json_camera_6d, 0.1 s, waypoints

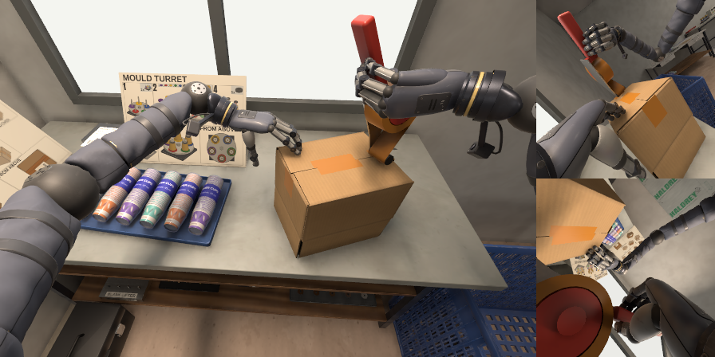R 184 -176 442, -33 -70 63, -91 42 0, 18, tips 15 26 125, 21 58 124, 4 61 126, -12 63 121, -27 63 109. L 18 -55 614, 45 71 54, -87 24 42, 96, tips 15 11 124, 21 -104 125, 4 -105 126, -12 -105 122, -28 -102 103. Base. Head 4 46. Camera 1392, 0 -70 -72
{"right": {"position": [0.184, -0.176, 0.442], "rotation": [0.262, 0.571, 0.778, -0.907, 0.422, -0.005], "gripper": 0.018, "thumb": [0.015, 0.026, 0.125], "index": [0.021, 0.058, 0.124], "middle": [0.004, 0.061, 0.126], "ring": [-0.012, 0.063, 0.121], "little": [-0.027, 0.063, 0.109]}, "left": {"position": [0.018, -0.055, 0.614], "rotation": [-0.175, 0.660, -0.730, -0.874, 0.236, 0.424], "gripper": 0.096, "thumb": [0.015, 0.011, 0.124], "index": [0.021, -0.104, 0.125], "middle": [0.004, -0.105, 0.126], "ring": [-0.012, -0.105, 0.122], "little": [-0.028, -0.102, 0.103]}, "base": [0.000, 0.000, 0.000], "head": [0.062, 0.800]}

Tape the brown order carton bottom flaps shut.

{"right": {"position": [0.170, -0.172, 0.444], "rotation": [0.240, 0.589, 0.772, -0.915, 0.403, -0.022], "gripper": 0.002, "thumb": [0.022, 0.060, 0.112], "index": [0.020, 0.054, 0.123], "middle": [0.004, 0.055, 0.124], "ring": [-0.011, 0.056, 0.118], "little": [-0.028, 0.057, 0.108]}, "left": {"position": [0.018, -0.047, 0.624], "rotation": [-0.171, 0.647, -0.743, -0.895, 0.213, 0.391], "gripper": 0.084, "thumb": [0.015, 0.010, 0.124], "index": [0.021, -0.105, 0.124], "middle": [0.003, -0.087, 0.127], "ring": [-0.013, -0.104, 0.122], "little": [-0.028, -0.103, 0.103]}, "base": [0.000, 0.000, 0.000], "head": [0.054, 0.797]}
